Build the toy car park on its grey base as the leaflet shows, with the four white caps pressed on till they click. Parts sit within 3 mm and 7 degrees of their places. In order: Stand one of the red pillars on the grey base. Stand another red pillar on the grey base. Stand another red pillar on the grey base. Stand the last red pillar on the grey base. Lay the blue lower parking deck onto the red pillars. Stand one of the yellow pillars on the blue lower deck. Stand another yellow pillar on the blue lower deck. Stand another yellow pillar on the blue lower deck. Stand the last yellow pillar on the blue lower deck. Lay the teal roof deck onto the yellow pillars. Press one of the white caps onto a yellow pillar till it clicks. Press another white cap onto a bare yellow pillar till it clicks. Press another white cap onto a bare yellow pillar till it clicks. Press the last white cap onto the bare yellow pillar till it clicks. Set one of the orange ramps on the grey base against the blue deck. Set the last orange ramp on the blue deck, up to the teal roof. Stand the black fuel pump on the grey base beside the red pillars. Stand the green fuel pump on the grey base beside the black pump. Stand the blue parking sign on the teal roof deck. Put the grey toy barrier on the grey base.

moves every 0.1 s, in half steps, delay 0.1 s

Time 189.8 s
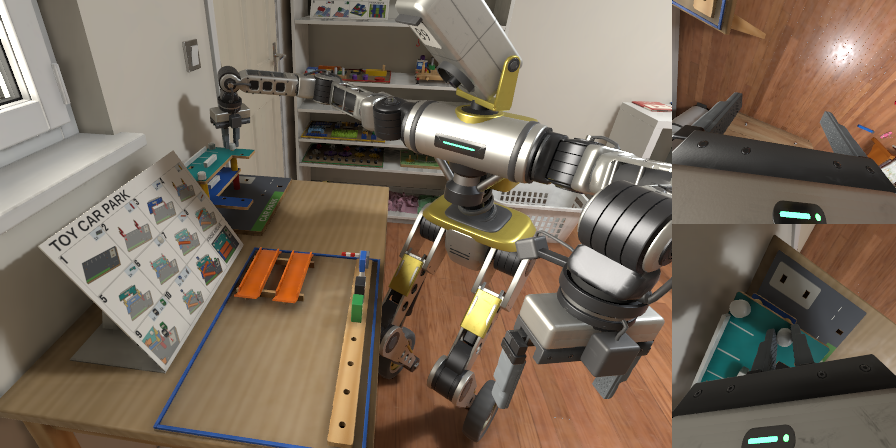C531 R417616556488598517580500560021e493571565 L561599320499600500599501512110e621559357

hold
hold
R500512500500500500500
R502520501
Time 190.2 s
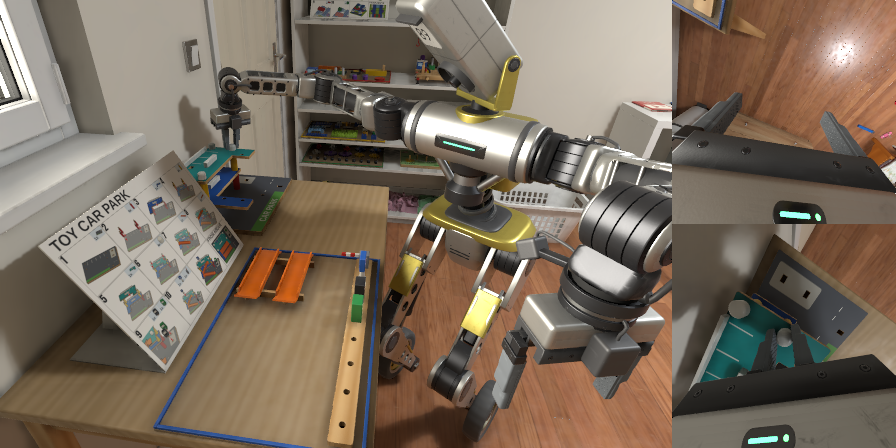C531 R417617556487598517580500560021e493571565 L561599320499600500599501512110e621559357

R501526503
R501532503
R501534503
hold
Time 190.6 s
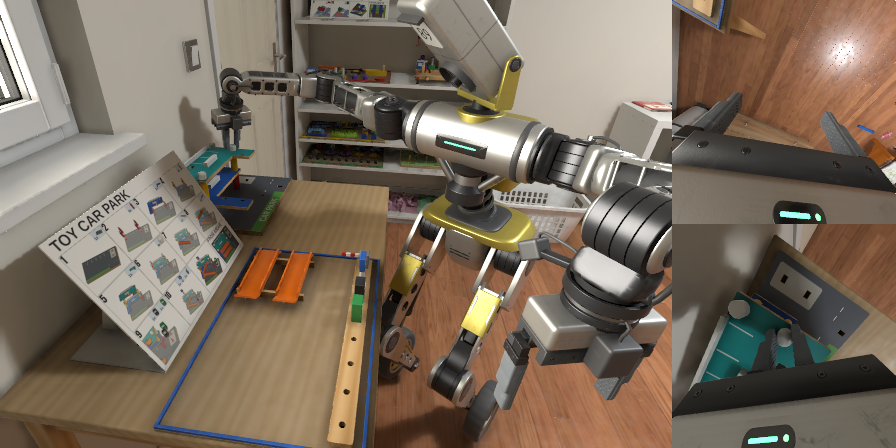C531 R417617556485598517580502560021e494571566 L562600319499600500599501512110e621559357

hold
hold
hold
R500514500501500498500
